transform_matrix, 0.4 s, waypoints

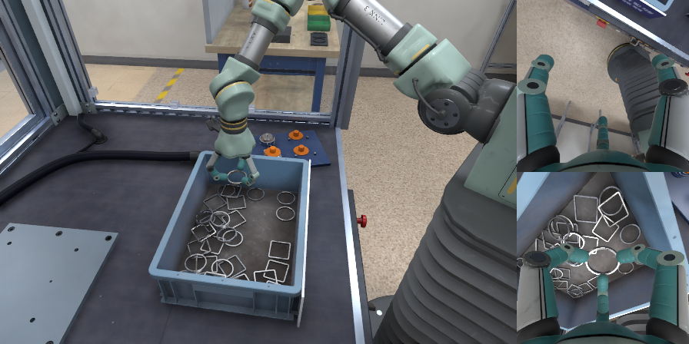R 263 -581 125, 0 0 -100, -83 55 0, 44, tips 0 -30 133, 26 14 132, -26 14 132. L 481 108 378, 0 0 -100, 0 -100 0, 142, tips 0 82 147, 71 -41 147, -71 -41 147. Base. Camera 702 -100 703, -55 -51 -65, -68 74 0
right matrix: -0.552 -0.834 0.002 0.263 -0.834 0.552 0.000 -0.581 -0.001 -0.001 -1.000 0.125; gripper: 0.044; thumb: 0.000 -0.030 0.133; index: 0.026 0.014 0.132; middle: -0.026 0.014 0.132
left matrix: 1.000 0.002 -0.002 0.481 0.002 -1.000 0.001 0.108 -0.002 -0.001 -1.000 0.378; gripper: 0.142; thumb: 0.000 0.082 0.147; index: 0.071 -0.041 0.147; middle: -0.071 -0.041 0.147
base: 0.000 0.000 0.000

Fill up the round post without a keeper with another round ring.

right matrix: -0.504 -0.864 0.002 0.259 -0.864 0.504 0.001 -0.583 -0.002 -0.001 -1.000 0.136; gripper: 0.029; thumb: 0.000 -0.017 0.127; index: 0.009 0.005 0.122; middle: -0.009 0.005 0.122
left matrix: 1.000 0.002 -0.003 0.481 0.002 -1.000 0.001 0.108 -0.003 -0.001 -1.000 0.377
